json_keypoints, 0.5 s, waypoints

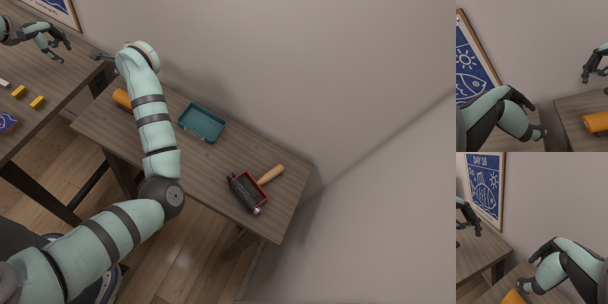R 625 -71 964, -9 49 -87, 98 18 0, 21, tips 13 16 104, 12 62 105, 6 37 63. L 598 75 963, 9 -49 -87, -98 -18 0, 21, tips 13 -16 105, 12 -62 105, 5 -37 63. Base. Camera 173 -450 1616, 46 3 -89, 35 -92 15
{"right": {"points": [635.9, -129.8, 1068.2, 604.8, -74.4, 964.4, 644.9, -67.1, 964.3], "thumb": [12.8, 16.3, 104.3], "index": [12.4, 62.2, 105.4], "middle": [5.7, 36.8, 62.6]}, "left": {"points": [587.1, 134.1, 1067.1, 577.8, 71.5, 963.2, 617.9, 78.6, 963.2], "thumb": [12.9, -16.2, 104.9], "index": [12.5, -62.2, 105.4], "middle": [5.0, -36.8, 62.6]}, "base": [0.0, 0.0, 0.000]}

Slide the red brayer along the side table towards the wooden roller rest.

{"right": {"points": [635.5, -128.3, 1068.7, 604.5, -72.9, 964.9, 644.6, -65.6, 964.8], "thumb": [13.1, 15.7, 104.2], "index": [12.2, 62.4, 105.4], "middle": [5.7, 36.9, 62.7]}, "left": {"points": [586.9, 135.7, 1067.2, 577.2, 73.1, 963.2, 617.9, 80.4, 963.3], "thumb": [12.8, -16.3, 105.0], "index": [12.2, -62.4, 105.4], "middle": [5.7, -36.8, 62.7]}, "base": [2.4, -4.4, -0.037]}
